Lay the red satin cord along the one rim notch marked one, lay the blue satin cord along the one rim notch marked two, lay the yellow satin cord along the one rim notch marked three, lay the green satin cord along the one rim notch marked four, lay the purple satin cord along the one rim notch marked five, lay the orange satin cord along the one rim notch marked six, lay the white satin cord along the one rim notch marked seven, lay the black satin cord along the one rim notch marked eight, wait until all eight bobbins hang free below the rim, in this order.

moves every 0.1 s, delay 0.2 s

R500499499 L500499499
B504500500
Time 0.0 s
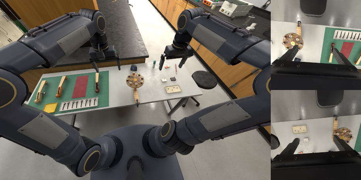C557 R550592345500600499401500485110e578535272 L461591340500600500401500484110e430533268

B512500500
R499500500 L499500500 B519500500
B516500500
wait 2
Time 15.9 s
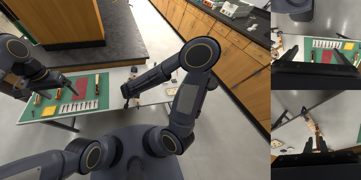C557 R496649333510590543403500523020e545541304 L416591298500600500401500484110e416536220

hold
hold
R500492491489496501516
R498483484479492502500
R497475482472488504500
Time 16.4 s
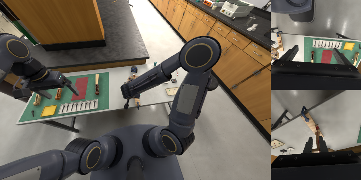C557 R496649333510590542403500523020e546541304 L416591298500600500401500484110e416535220

R497471485471485504500e534508504
R497463495478478503500
R498459507488470501500
R497466524495466500500
R495480537498464500500
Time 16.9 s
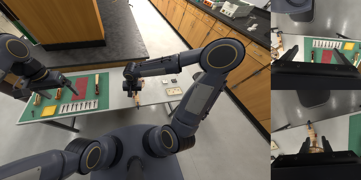C557 R494634327500600503400500495036e561542303 L416590298500600500401500484110e415536220

R493494546500464500500
R493502549501465500500
R492506550501467499500e489529535
R492506548501471499500e488530532
R493505541501478500500
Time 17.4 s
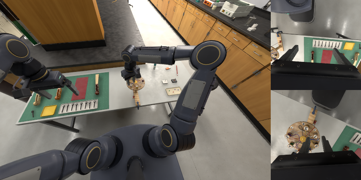C557 R491628348500600500422500437036e561550313 L416590298500600500401500484110e415536220

R496504530501486500500
R498502517501492500500
hold
hold
hold
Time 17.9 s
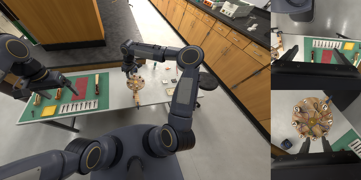C557 R489630364500600500444500417036e555561324 L416590298500600500401500484110e416536219

hold
hold
R500499499
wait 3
R499503505
R498507510
R499513509
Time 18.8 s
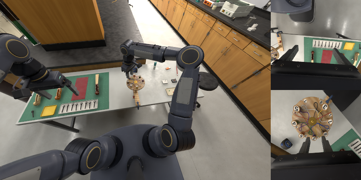C557 R488630364500600500444500417036e555561324 L416590298500600500401500484110e415536220

R500515503
R501515499
R501513499500500500479
R501508499
hold
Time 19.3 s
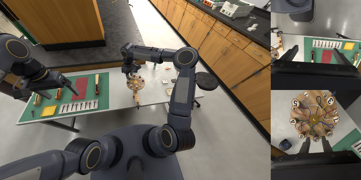C557 R488637367500600500444500417036e554564327 L416590298500600500401500484110e415536220

R500499499
hold
hold
R501497499
R501487499
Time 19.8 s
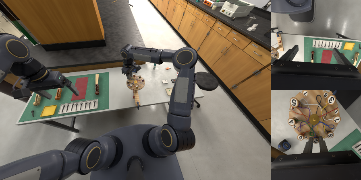C557 R488639367500600500444500417019e553565327 L416590298500600500401500484110e415536220

R501474498500497500495
R500462493500490500500
R499458484500481500500e505488490
R495465470500474500500e507488490
R491478459500469500500e506489490
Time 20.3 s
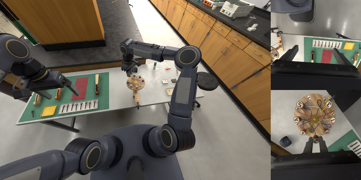C557 R488628365500600500451500413019e554561325 L416590298500600500401500484110e416536219

R481492458500467500500e497494496
R472501461500466500500e488502503
R465509466500466500500
R463515469500466500500
R464519473500470500500
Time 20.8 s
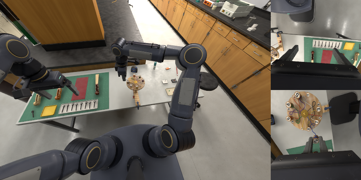C557 R478621347500600500506500400019e554557322 L416590298500600500401500484110e415535220

R465522475500474500500
R471520480500481501500
R478516485500487501500
R489509492500493501500e490509505
hold
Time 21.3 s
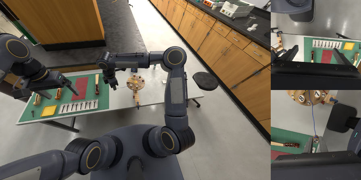C557 R461631335500600500549500413019e540563326 L416590298500600500401500484110e416536220

hold
hold
R499512497
R497527496501500499500
R498539497501500498500
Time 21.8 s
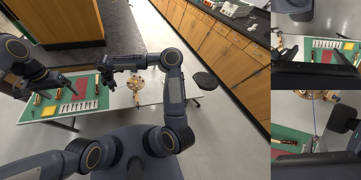C557 R459633334500600500552500415019e537565328 L416590298500600500401500484110e416536220

R500542499502500497500
R506544503503500496500e490518509
R512544506504500495500e492519509
R518542510505500493500
R524539513506500490500
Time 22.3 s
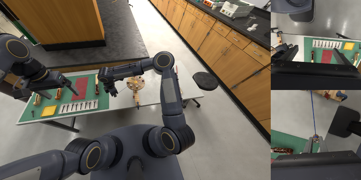C557 R460653334506600503552500415019e532572331 L416591298500600500401500484110e416536220

R529532517507500489500
R534527519507500489500
R533518519507501490500e502506503
R530511517506501491517
R518504510503500495500
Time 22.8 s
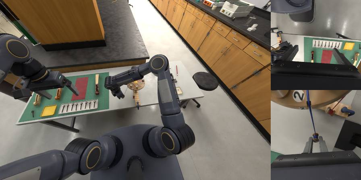C557 R473670342523596514552500415019e529577333 L416591298500600500401500484110e416536220

hold
hold
hold
hold
hold
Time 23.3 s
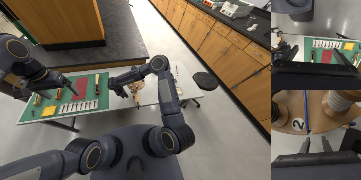C557 R479672346529594518552500415036e531578334 L416590298500600500401500484110e416536220

R497486497
R494472495500500501500
R493459495497500506500
R495454496493499511500
R498453498491497514500e537484495
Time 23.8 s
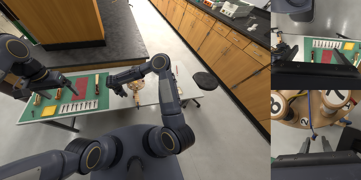C557 R478665345528594517552500415036e531575332 L416591298500600500401500484110e416536220

R499456498490494514500e537489496
R500460498491490512500e533493496
R500460498493487510500e527493495
R504457499495484507500e522492494
R510458500497482504500
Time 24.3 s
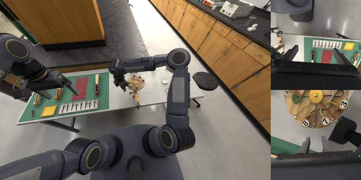C557 R476643344505600504561500421036e547567329 L416590298500600500401500484110e416535220

R523468499499482501500
R536482499500482500500
R546495499500482500500
R548504500500483500500e542501487
R543507500500487499500e536503489
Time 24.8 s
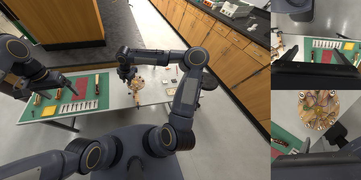C557 R487627344500600501583501444036e560562324 L416591298500600500401500484110e416536220

R534506499500491499500
R517503499
R506501499
R501499499500500500500
hold
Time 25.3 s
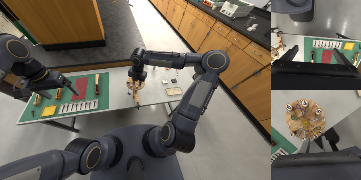C557 R502630344500600500591500458036e576562319 L416591298500600500401500484110e415536220

hold
R500500499
hold
hold
hold
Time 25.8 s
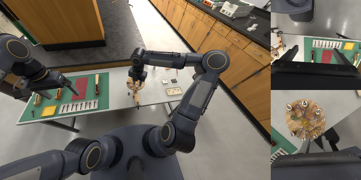C557 R503630344500600500591500458036e576562318 L416591298500600500401500484110e415536220

R500501499
R500511500
R500521501
R501521500
R501515500500500500479
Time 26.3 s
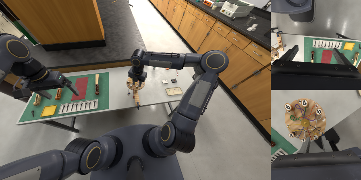C557 R503633344500600500591500458036e576563319 L416591298500600500401500484110e415536220

R501508499
hold
hold
R500499499
hold
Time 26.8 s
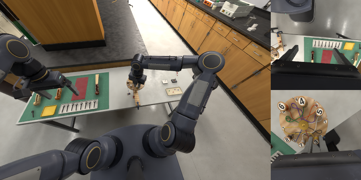C557 R503639344500600500591500458019e576565321 L416591298500600500401500484110e415536220

R500497499500500500495
R500487499
R500474500500502500500
R495463504500509500500e494488494
R488460510500518500500e486489498
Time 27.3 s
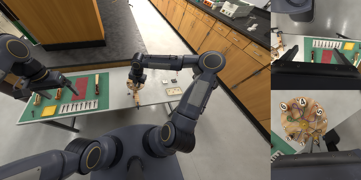C557 R502636344500600500591500458019e576565320 L416591298500600500401500484110e415536220

R477467520500526500500e473494506
R468480527500530500500e463500513
R463490529500532500500e457505517
R461494527500534500500
R461499523501534500500
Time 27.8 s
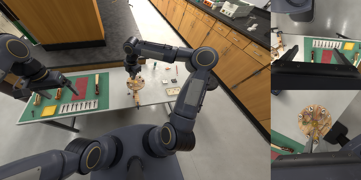C557 R492621354500600500568500427019e566560321 L416590298500600500401500484110e415536220

R460503520501534500500
R458509517501534501500
R457515515501534501500
R457521512501531500500e454520507
R460523509500527500500e457523506
